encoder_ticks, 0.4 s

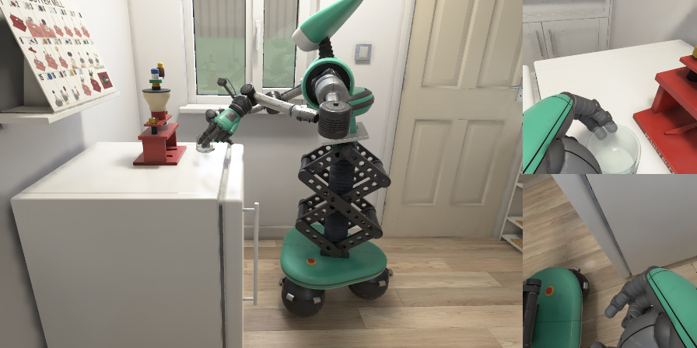R joints 70 6 -52 37 81 -100 -28, 497 -51 720, -76 -15 -63, 20 87 -45, 17, tips 15 24 124, 15 70 125, 7 43 74, -10 41 66, -21 39 60. L joints -24 73 36 134 26 -92 136, 467 466 916, 65 5 -76, 8 -100 0, 51, tips 15 -14 125, 23 -80 125, 6 -81 126, -10 -43 56, -22 -42 51. Torso joints 174. Base. Camera 97 1563 1219, 15 -93 -35, -99 -17 2
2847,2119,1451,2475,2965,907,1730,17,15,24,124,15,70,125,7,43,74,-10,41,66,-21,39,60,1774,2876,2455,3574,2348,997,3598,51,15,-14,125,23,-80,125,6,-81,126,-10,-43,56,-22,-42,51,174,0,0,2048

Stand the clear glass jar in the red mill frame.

2849,2117,1451,2468,2965,907,1727,17,15,25,124,15,70,125,7,43,74,-10,41,66,-21,39,60,1805,2956,2411,3539,2398,987,3655,36,16,-25,123,23,-75,125,6,-74,125,-11,-43,56,-21,-41,51,174,0,0,2048
